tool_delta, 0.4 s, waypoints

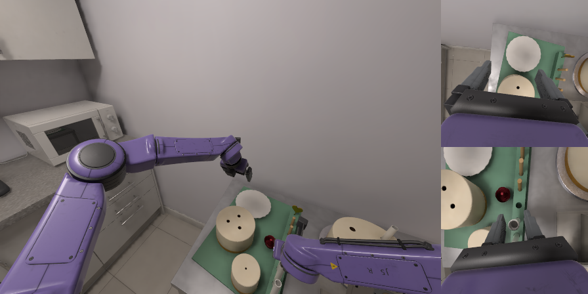R 218 574 282, 17 87 47, 94 0 -33, 40. L 77 446 535, 25 87 43, 87 0 -49, 94. Base. Camera 720, 0 50 86, 100 0 0

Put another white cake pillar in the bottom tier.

R500500500500500501460 L500500500500500501500 B500500500
